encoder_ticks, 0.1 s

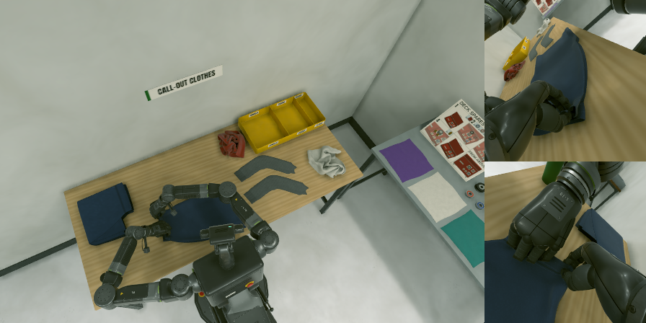R joints 97 -7 -87 61 99 -62 -25, 496 202 49, 0 -8 -100, 0 100 -8, 0, tips 16 51 119, 20 60 126, 4 55 125, -13 51 122, -28 53 109. L joints 92 73 -90 115 119 -59 -59, 391 224 24, 0 -7 -100, 1 100 -7, 3, tips 14 -40 123, 22 -58 125, 4 -59 125, -13 -58 122, -28 -58 109. Torso joints 186. Base. Camera -162 100 1736, 40 -25 -88, -46 -89 4
3148,1966,1058,2743,3177,1347,1766,0,16,51,119,20,60,126,4,55,125,-13,51,122,-28,53,109,3090,2874,1027,3361,3403,1374,1380,3,14,-40,123,22,-58,125,4,-59,125,-13,-58,122,-28,-58,109,186,0,0,2048

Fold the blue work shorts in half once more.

3149,1966,1059,2742,3178,1347,1765,0,20,74,105,20,35,115,4,46,120,-13,51,121,-28,53,109,3088,2880,1029,3358,3407,1368,1373,20,15,-28,125,20,-63,125,4,-63,125,-12,-63,122,-28,-64,109,186,0,0,2048
